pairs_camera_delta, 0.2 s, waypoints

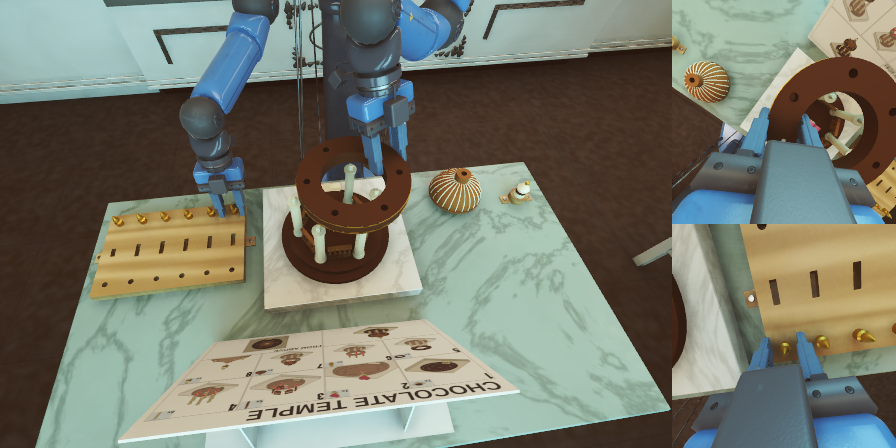R -242 -34 749, 3 73 68, -99 11 -7, 36. L 90 -111 558, 21 73 65, -82 49 -29, 41. Base. Camera 635, 1 -53 -85

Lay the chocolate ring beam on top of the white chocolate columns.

R: position x=+0 y=+0 z=+0 | L: position x=-25 y=-4 z=+22 rotation rx=-0.3 ry=-0.7 rz=+0.5 grip=-9 | base forward=+0 left=+0 turn_left=+0.0
